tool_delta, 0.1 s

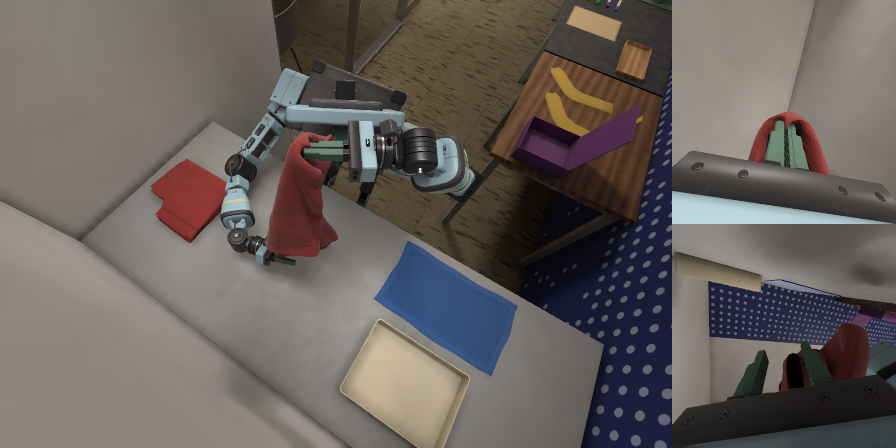R -105 1012 347, 96 0 -28, 26 43 86, 46. L -31 463 370, -100 -1 -3, -3 1 100, 3. Base. Camera 1907, 3 90 43, 100 -4 0

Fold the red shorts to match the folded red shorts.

R498500500500500485500 L501500500500500500497 B500500500
